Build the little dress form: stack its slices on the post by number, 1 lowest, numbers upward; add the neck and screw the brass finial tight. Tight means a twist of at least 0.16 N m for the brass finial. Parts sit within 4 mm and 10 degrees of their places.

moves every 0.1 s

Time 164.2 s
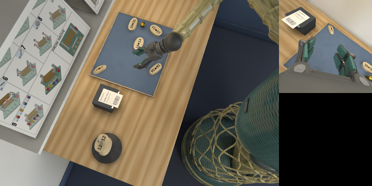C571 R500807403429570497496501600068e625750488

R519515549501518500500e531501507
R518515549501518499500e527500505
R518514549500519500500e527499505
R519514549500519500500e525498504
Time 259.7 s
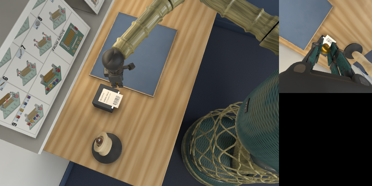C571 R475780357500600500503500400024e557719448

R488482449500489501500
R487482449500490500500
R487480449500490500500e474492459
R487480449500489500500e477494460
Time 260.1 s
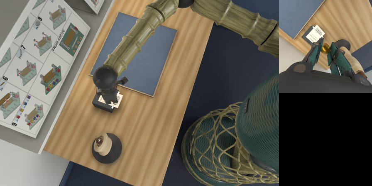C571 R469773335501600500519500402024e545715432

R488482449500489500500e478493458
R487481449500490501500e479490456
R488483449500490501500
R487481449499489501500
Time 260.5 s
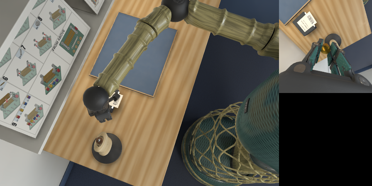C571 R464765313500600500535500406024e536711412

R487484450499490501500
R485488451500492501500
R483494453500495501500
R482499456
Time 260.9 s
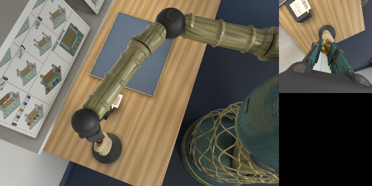C571 R457761292501600500544500410024e530708391

R484502465
R488502475500500501500
R492501484
R495501491
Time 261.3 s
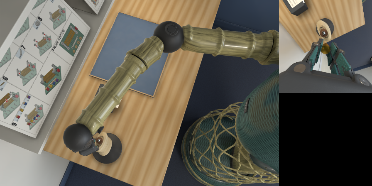C571 R452761282500600500544500410024e528708376

R497501495
R498500497
hold
hold
hold
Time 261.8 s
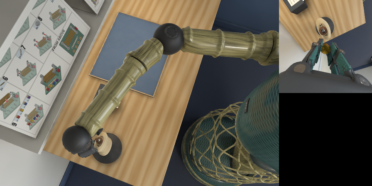C571 R451762281500600500544500410024e528708374

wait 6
R501500500
hold
hold
hold
R506500507e500505510
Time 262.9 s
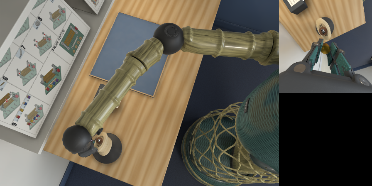C571 R451762281500600500544500410024e528708374

R512501514e502503522
R514501519e503503527
R514501520500500499500e503502525
R511504514e503502519
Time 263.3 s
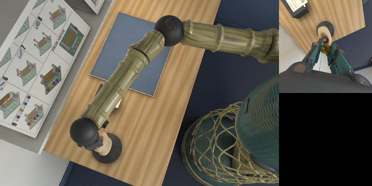C571 R457762288499600500544500410024e529710385

R507505508
R503504503
R501502501
R501502500
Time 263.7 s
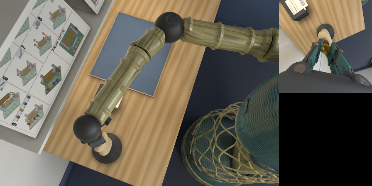C571 R459764291500600500544500410024e529710388

R501502499
R500504499
R500506500
R500505500
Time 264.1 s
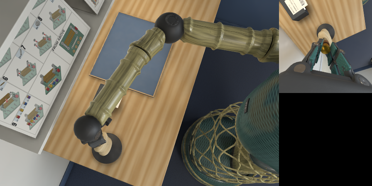C571 R458766291500600500544500410025e529711388

hold
hold
R501502500500521500500
R501502500500543500500
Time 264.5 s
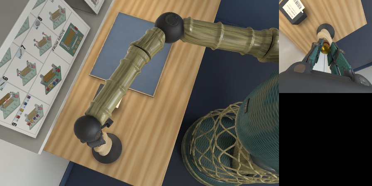C571 R458766291500600500525500403024e529711388

R501502500500551500500
R501502500499552500500
R501502500499552500500e500500501
R501502500499553500500
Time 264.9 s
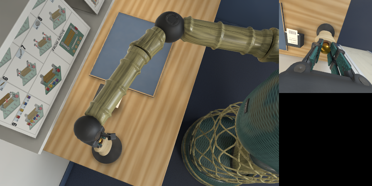C571 R458766291500600500450500413024e529709388

R501502500499552500500
R501502500499552500500
R501502500499552500500e500502502
R501502500499552500500
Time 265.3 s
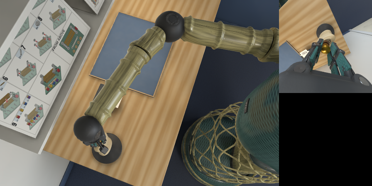C571 R458766291500600500404500472024e529708388

R501502500499552500500
R501502500499552500500
R501502499500552500500
R501502500500553500500
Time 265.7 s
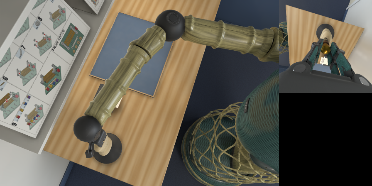C571 R458766291500600500412500547024e529707387

R501502500499552500500
R501502500500551500500e500500500
R501502500500552500500
R501502499499553500500
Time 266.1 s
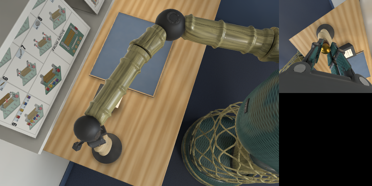C571 R458766291500600500470500595024e529705387

R501502499500552500500
R501502499500552500500
R501502500499552500500
R501502500499552500500
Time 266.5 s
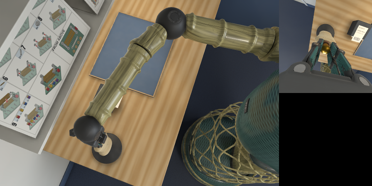C571 R458766291500600500545500589024e530703387

R501502500499552500500e500499501
R501502499500552500500
R501502499500552500500
R501502499499552500500
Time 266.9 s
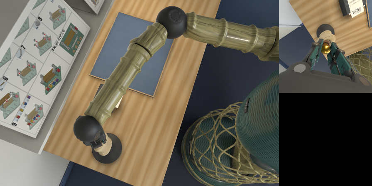C571 R458766291500600500594499533024e530701387

R501502500499552500500
R501502500500549500500
R501502500500531500500
R501502499500511500500
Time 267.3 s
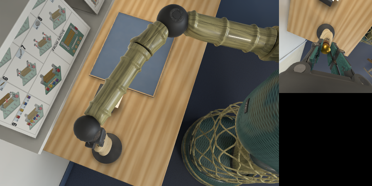C571 R458766291500600500598500478024e530698386

hold
hold
R501502499500500500510
hold
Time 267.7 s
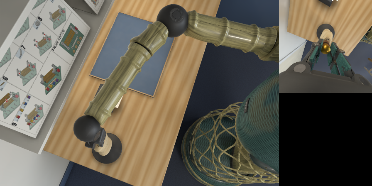C571 R458766291500600500597500478028e530697386

hold
hold
R500499500500497500500
R500499500500479500500
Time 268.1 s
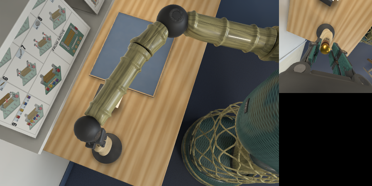C571 R459766290500600500599500483035e530698386

R500500500500459500500e499509502
R500500500500450500500
R500500500500448501500
R501500500500448501500
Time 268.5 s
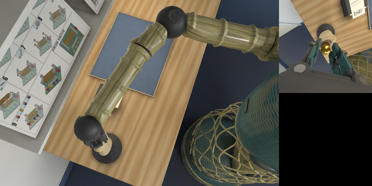C571 R459766290500600500584500554035e530701387

R501500500501448500500
R500499500501449500500
R500500500500448500500e499510502
R500500500500448500500
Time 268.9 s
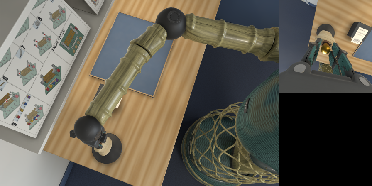C571 R459766290500600500522500598035e530703388

R500500500500448500500
R500500500501448500500
R500500500501448500500
R500499500500449500500
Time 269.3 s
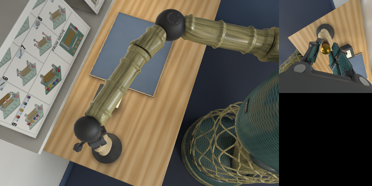C571 R459766290500600500447500585035e529705387

R500499500500448500500
R501500500500448500500e500507502
R501500499500448500500
R500500500500448500500
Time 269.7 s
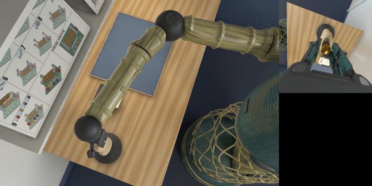C571 R459766290500600500403500523035e529708388

R500500500500448500500
R500500500501448500500
R500500500501449500500
R500500500500449500500e499507500
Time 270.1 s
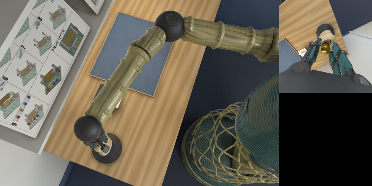C571 R459766291500600500414500449035e529708388

R500500500500448500500
R500499500500448500500
R500499499500448500500
R501500499501448500500
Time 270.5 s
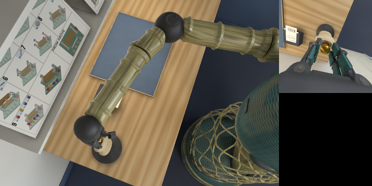C571 R459766290500600500475500403035e529710388

R500500500501452501500
R500500500500470500500
R500500500500489500500
hold
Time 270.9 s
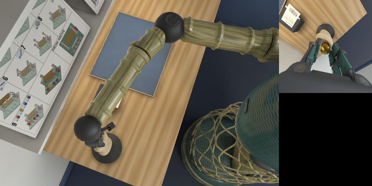C571 R459766290500600500512500401035e529710388

hold
R501499500500500500483
hold
hold
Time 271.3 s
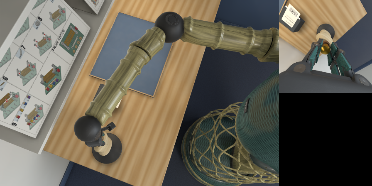C571 R459766291500600500512500401025e529710388

hold
R500500500500504500500
R500500500500522500500e500502500
R500500500499541500490
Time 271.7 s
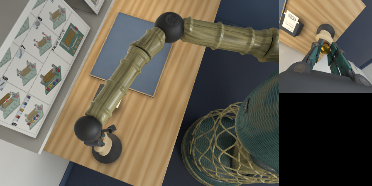C571 R459766290500600500490500401025e529710388

R500500500499550500500
R500500500500552500500
R500500500500553500500
R500500500499552500500e500500501
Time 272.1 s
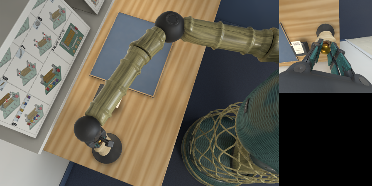C571 R459766290500600500423500436025e529709388

R500500500499551500500
R500500501500552500500
R501501501500552500500
R501501501500552500500
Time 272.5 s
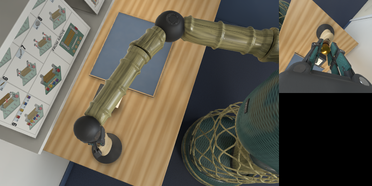C571 R458766290500600500400500508025e529708388

R501501501500552500500e500498500
R501501501500552500500
R501501500500552500500
R502501500500552500500
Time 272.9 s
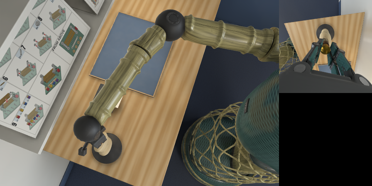C571 R458766290500600500435500576025e529706387

R502501500500552500500e500499500
R502501500500552500500
R502501500500552500500
R502501500500551500500
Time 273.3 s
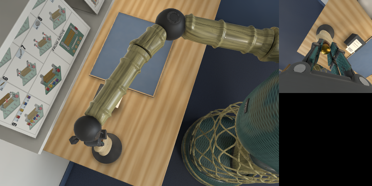C571 R458766291500600500507500600025e530705387

R502501500499551499500
R502501500499552499500
R502501499500553500500
R502501499500552500500e500495498
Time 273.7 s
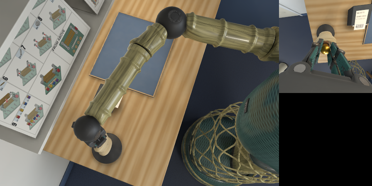C571 R458766291500600500575500566025e530702387

R502501499499552500500
R502501499499552500500
R501501499499552500500
R501501499500548500500e501495499
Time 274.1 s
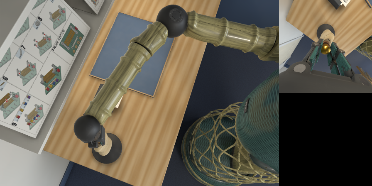C571 R458766291500600500600500495025e530699387

R501501499500531500500
hold
hold
hold
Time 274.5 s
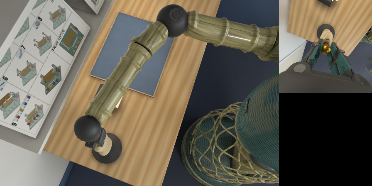C571 R458766291500600500597500477025e530698387

R501501499500500500510
hold
hold
hold
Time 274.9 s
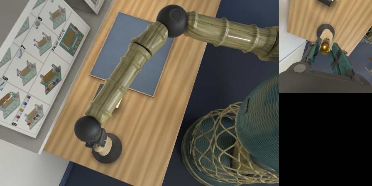C571 R459767291500600500597500477035e530698387

R500499500500488500500
R500499500500467500500
R500500500500453500500
R500500500500449500500
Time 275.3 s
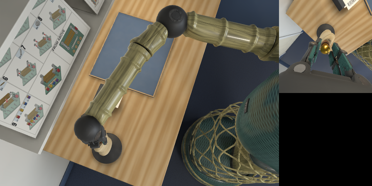C571 R459766291500600500596500527035e530700387

R500500500500448500500e499510502
R500500499501448500500
R500500500501448500500
R501500500500448500500
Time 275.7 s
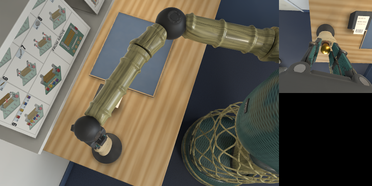C571 R458766291500600500549500587035e530703387

R501500500500448500500
R500500500500448500500
R500500499500448500500e499507500
R500500499500448500500
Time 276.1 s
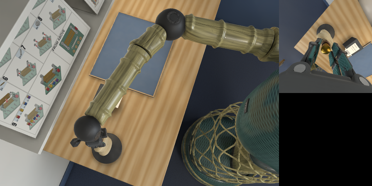C571 R459767290500600500474500596035e530705388

R500500500501448500500
R500499500501449500500
R501499500500448500500
R500500500500448500500e500506502
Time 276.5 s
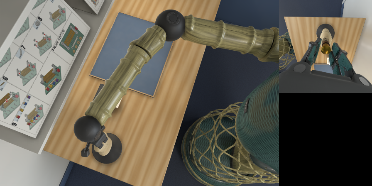C571 R459766290500600500414500551035e529706388

R500500500500448500500
R500500500500448500500
R501500500500448500500
R501500500500448500500
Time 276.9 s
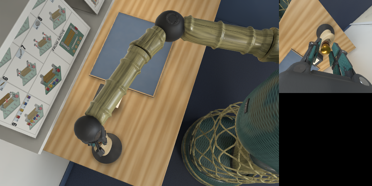C571 R459766290500600500403500475035e529708388

R500500500501448500500e500506500
R500500500501448500500
R500500499500448500500
R500499500500448500500
